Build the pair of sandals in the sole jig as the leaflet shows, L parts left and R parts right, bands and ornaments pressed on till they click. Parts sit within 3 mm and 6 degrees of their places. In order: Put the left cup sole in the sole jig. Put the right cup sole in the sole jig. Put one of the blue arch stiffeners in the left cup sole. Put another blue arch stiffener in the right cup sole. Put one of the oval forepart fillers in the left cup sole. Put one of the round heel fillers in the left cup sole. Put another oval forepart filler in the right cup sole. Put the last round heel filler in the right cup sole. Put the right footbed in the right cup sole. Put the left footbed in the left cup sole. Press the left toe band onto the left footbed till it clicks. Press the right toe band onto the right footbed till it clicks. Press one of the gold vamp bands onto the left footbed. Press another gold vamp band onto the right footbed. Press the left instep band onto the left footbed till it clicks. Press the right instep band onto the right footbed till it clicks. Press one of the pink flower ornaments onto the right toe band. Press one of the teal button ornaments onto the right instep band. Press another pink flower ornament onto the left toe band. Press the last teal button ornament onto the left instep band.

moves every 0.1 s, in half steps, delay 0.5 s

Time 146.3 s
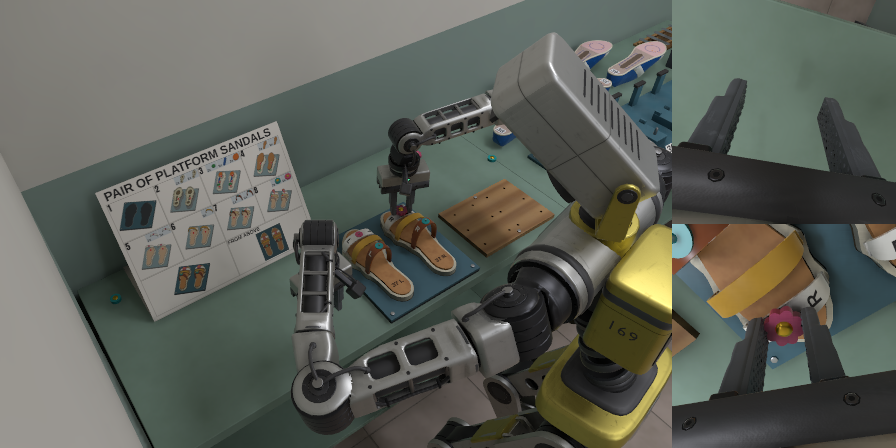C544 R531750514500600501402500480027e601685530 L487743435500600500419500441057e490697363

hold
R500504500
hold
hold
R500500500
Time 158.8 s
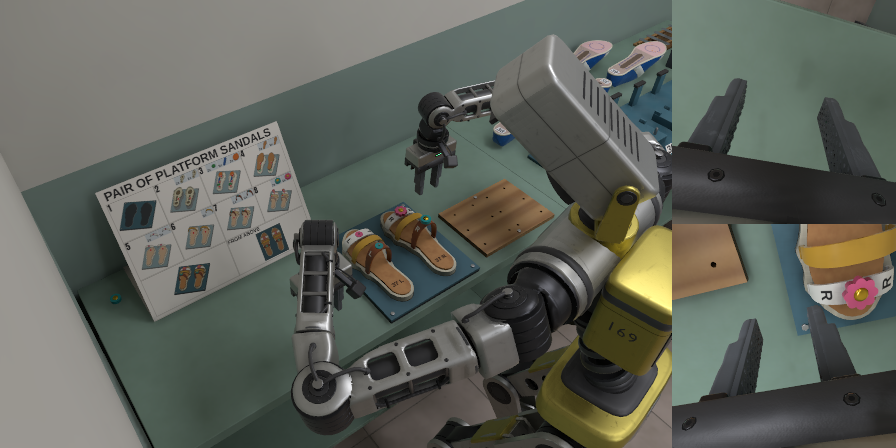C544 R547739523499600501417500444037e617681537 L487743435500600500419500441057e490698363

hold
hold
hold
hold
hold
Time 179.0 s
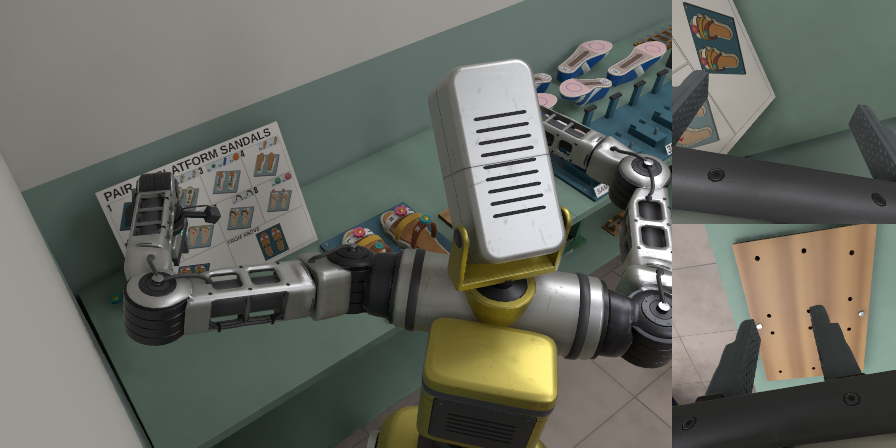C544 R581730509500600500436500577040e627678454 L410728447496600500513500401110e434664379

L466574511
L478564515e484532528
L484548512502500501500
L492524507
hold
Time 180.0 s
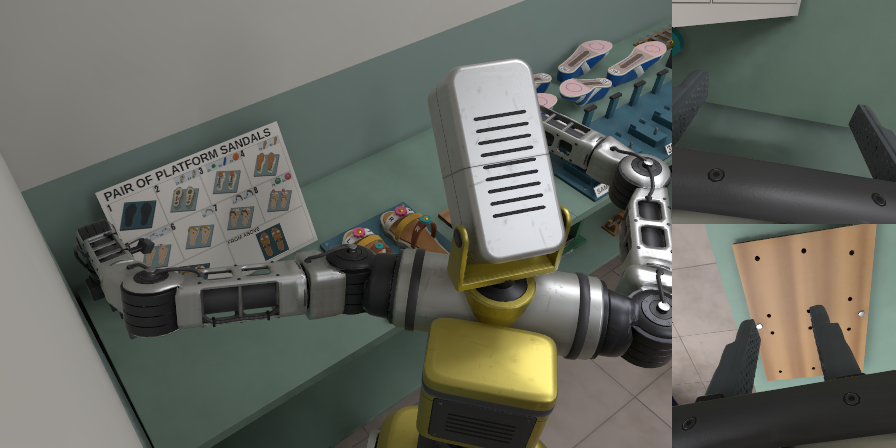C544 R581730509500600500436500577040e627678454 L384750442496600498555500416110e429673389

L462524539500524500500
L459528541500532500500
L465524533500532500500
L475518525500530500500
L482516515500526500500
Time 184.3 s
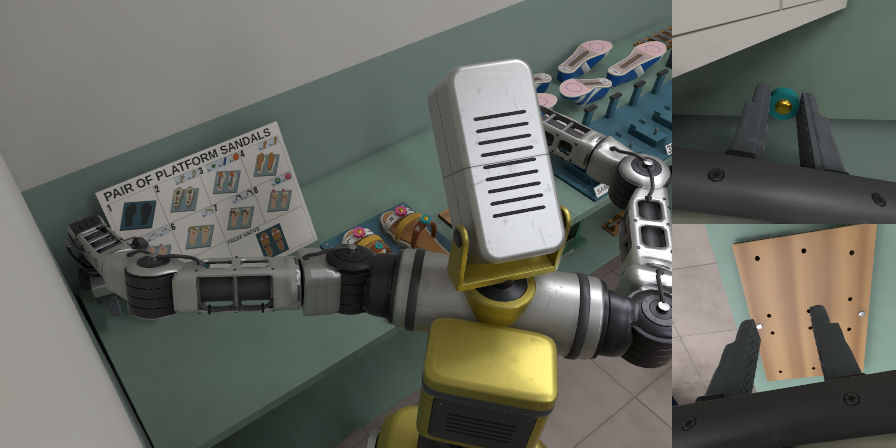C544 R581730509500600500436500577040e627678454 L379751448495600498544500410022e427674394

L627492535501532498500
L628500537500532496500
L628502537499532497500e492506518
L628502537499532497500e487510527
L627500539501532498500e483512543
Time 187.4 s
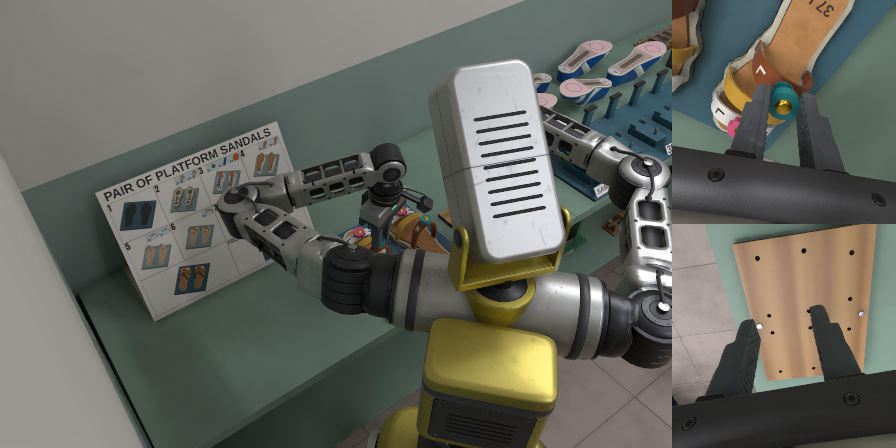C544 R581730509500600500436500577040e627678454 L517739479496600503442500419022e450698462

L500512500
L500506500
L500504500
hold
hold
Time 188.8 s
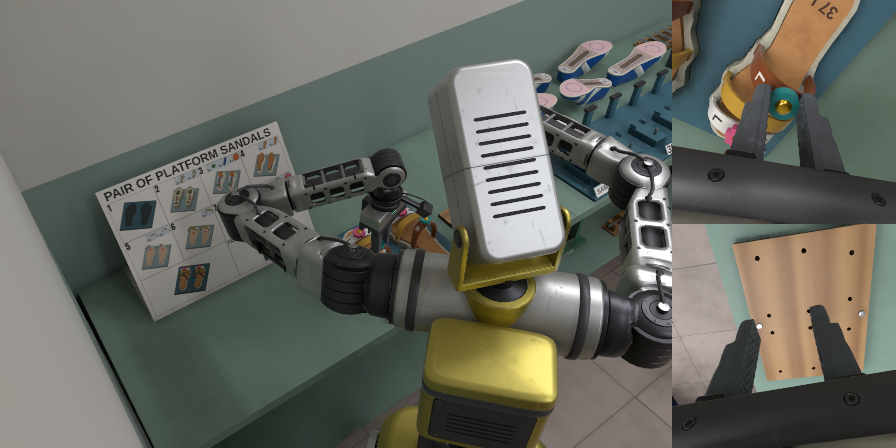C544 R581730509500600500436500577040e627678454 L517741480496600503442500419022e450699462

L498470499
L472466493498500499500
L435472484
L404478478497500496500
L390482475496500495500
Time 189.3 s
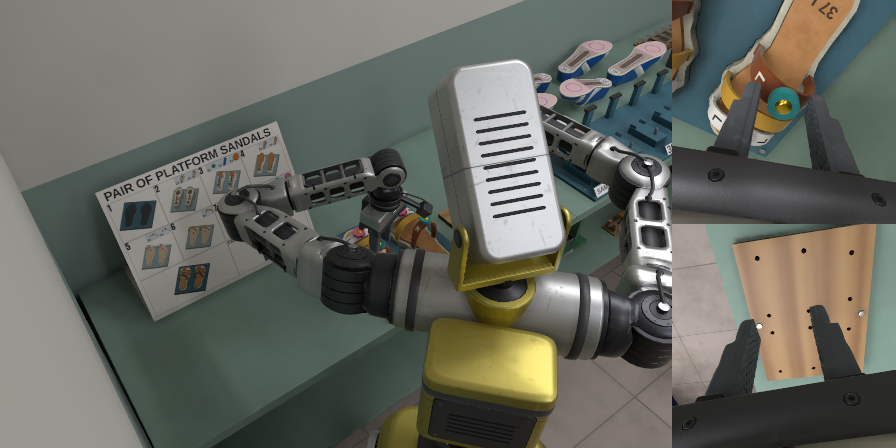C544 R581730509500600500436500577040e627678454 L517740479496600503442500419036e450699462

L390484475497500496500
L400484478497500496500
L420488483
L444492489498500499500
L469496494
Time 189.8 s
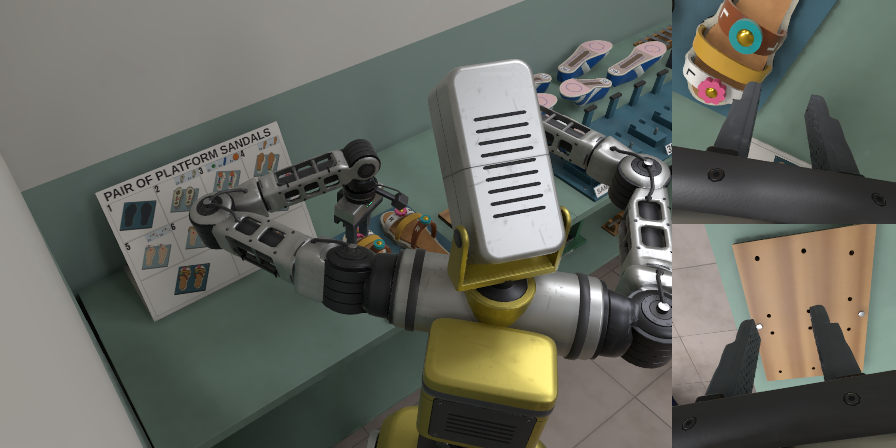C544 R581730509500600500436500577040e627678454 L499733475498600501442500419036e435690445

hold
hold
hold
hold
hold
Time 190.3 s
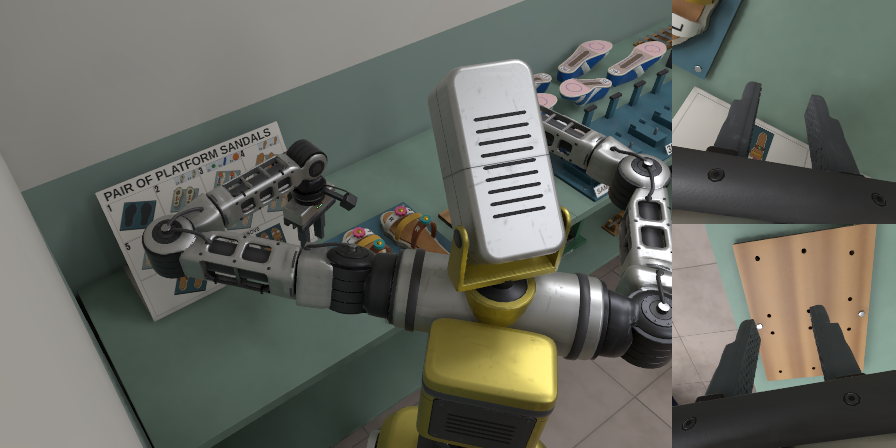C544 R581730509500600500436500577040e627678454 L480730472500600500441500419036e427681423

hold
hold
hold
hold
hold
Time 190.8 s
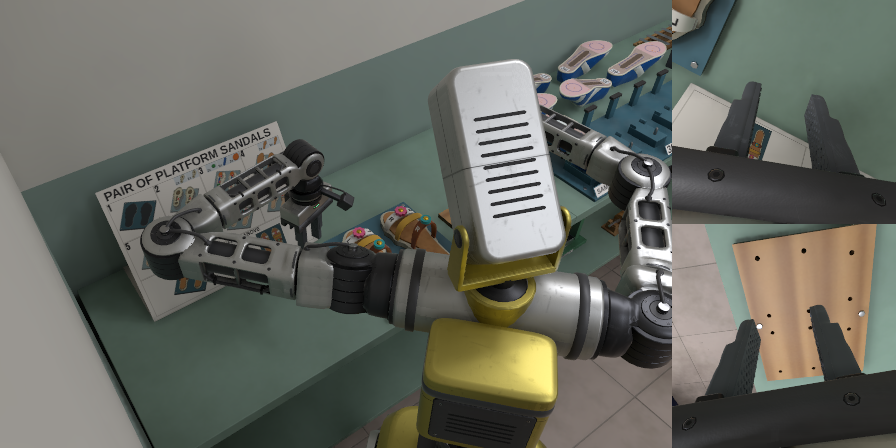C544 R581730509500600500436500577040e627678454 L480730472500600500442500419036e427681423

hold
hold
hold
hold
hold
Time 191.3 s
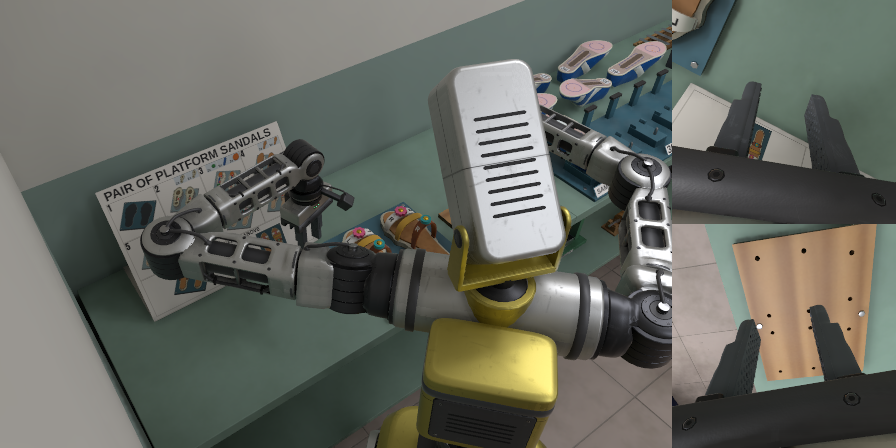C544 R581730509500600500436500577040e627678454 L480730472500600500442500419036e427681423

done
